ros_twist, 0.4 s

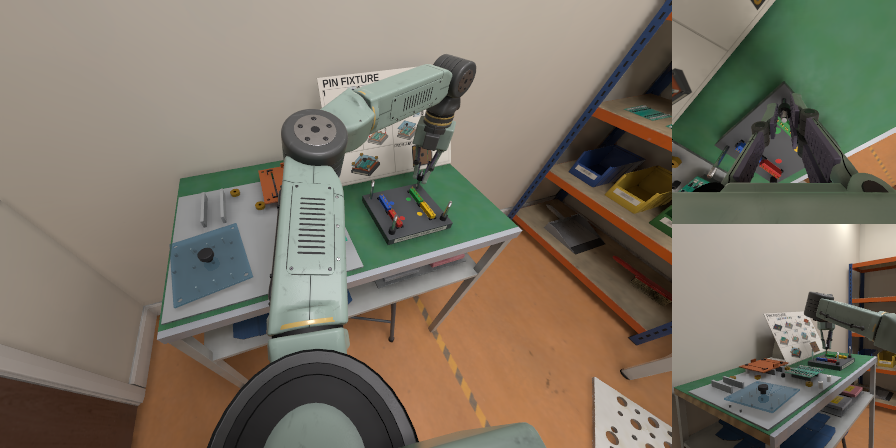R 750 -361 77, 0 0 -100, -57 -82 0, 15. Base. Camera 233 -15 503, 66 -13 -74, -19 -98 0

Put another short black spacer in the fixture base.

twist: {linear: {x: -0.001, y: 0.000, z: -0.052}, angular: {x: 0.00, y: 0.00, z: 0.00}}
gripper: {position: 0.011}
cmd_vel: {linear: {x: 0.000, y: 0.000}, angular: {z: 0.000}}
